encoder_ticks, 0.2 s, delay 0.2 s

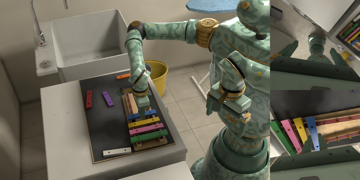R joints 92 58 -91 117 -129 103 50, 436 -263 66, 0 0 -100, -40 -92 0, 22. L joints 138 34 -100 105 163 -116 108, 416 133 328, 0 0 -100, 0 -100 0, 110. Torso joints 298. Base. Camera 996 492 1056, -43 -61 -67, -78 62 -6
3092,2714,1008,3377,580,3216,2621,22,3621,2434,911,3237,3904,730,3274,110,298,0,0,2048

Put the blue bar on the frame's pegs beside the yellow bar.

3077,2712,1005,3375,573,3202,2627,0,3622,2434,911,3238,3904,730,3274,110,298,0,0,2048
